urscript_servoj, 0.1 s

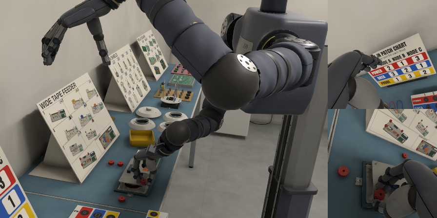R joints 9 0 -57 99 -30 -109 91, 381 -6 51, 0 0 -100, 73 -68 0, 18, tips 15 30 124, 24 63 125, 6 63 125, -10 40 66, -22 39 60. L joints 92 51 -58 103 70 -98 44, 560 255 502, 0 0 -100, -100 0 0, 96, tips 15 12 123, 21 -106 124, 4 -106 125, -13 -107 122, -28 -104 102. Torso joints 862. Base. Camera 475 1068 699, -12 -93 -35, -99 10 7
servoj([0.1637, -0.0069, -0.9972, 1.7284, -0.5291, -1.8959, 1.5801]) # right
rq_move(207) # right
set_thumb([0.015, 0.030, 0.124]) # right
set_index([0.024, 0.063, 0.125]) # right
set_middle([0.006, 0.063, 0.125]) # right
set_ring([-0.010, 0.040, 0.066]) # right
set_little([-0.022, 0.039, 0.060]) # right
servoj([1.5992, 0.8895, -1.0068, 1.7972, 1.2177, -1.7081, 0.7749]) # left
rq_move(0) # left
set_thumb([0.015, 0.012, 0.123]) # left
set_index([0.021, -0.106, 0.124]) # left
set_middle([0.004, -0.106, 0.125]) # left
set_ring([-0.013, -0.107, 0.122]) # left
set_little([-0.028, -0.104, 0.102]) # left
set_torso([0.862])
set_base([0.000, 0.000, 0.0000])

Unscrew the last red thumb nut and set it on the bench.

servoj([0.1724, 0.0799, -1.0409, 1.8057, -0.4673, -1.7979, 1.4511]) # right
rq_move(215) # right
set_thumb([0.015, 0.031, 0.124]) # right
set_index([0.023, 0.063, 0.125]) # right
set_middle([0.006, 0.062, 0.124]) # right
set_ring([-0.010, 0.040, 0.065]) # right
set_little([-0.021, 0.039, 0.060]) # right
servoj([1.5999, 0.8887, -1.0070, 1.7977, 1.2175, -1.7090, 0.7760]) # left
